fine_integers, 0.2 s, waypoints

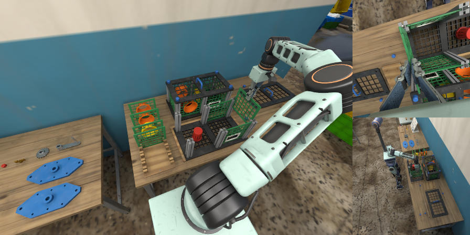R 410 -490 290, 0 0 -100, 1 100 0, 4. Base. Head -20 50. Camera -8 109 818, 60 -22 -77, -34 -94 0
41010,-49033,28957,-165,-31372,38,375,0,0,0,-3487,8742

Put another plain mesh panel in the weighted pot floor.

41052,-49096,23599,-156,-31419,73,1,-3,-10,0,-3478,8740
